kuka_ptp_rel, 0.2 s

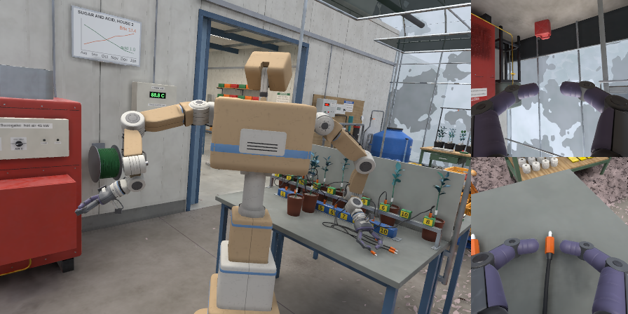R joints 7 60 -74 68 -77 -18 -2, -128 -549 23, -80 -15 -58, -18 98 1, 24, tips 0 -21 130, 0 20 131. L joints -66 64 -72 88 73 -66 65, -276 680 169, -18 84 -51, -98 -21 0, 25, tips 0 21 130, 0 -20 131. Torso joints 636. Base. Camera -1376 177 625, 98 -6 -18, -4 -100 9

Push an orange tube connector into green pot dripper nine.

R: PTP_REL {A1 0.22, A2 -2.89, A3 -0.92, A4 -5.56, A5 1.55, A6 0.39, A7 -2.63}
R: GRIP(24.2)
L: GRIP(24.6)
